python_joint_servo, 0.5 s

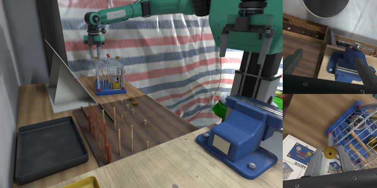R joints 60 84 -71 87 -92 79 147, 491 -651 169, 0 0 -100, -59 81 0, 34. L joints 86 34 -81 142 -87 97 -72, 323 100 283, 0 0 -100, 0 100 0, 110. Torso joints 750. Base. Camera 911 373 387, -55 -74 -39, -81 59 2
right.servo_j([1.055, 1.474, -1.238, 1.525, -1.611, 1.385, 2.557])
right.gripper.move(0.034)
left.servo_j([1.494, 0.594, -1.416, 2.474, -1.524, 1.691, -1.264])
left.gripper.move(0.110)
torso.move(0.750)
base.move(0.000, 0.000, 0.000)

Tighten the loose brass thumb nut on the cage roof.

right.servo_j([1.023, 1.472, -1.202, 1.525, -1.614, 1.394, 1.368])
right.gripper.move(0.032)
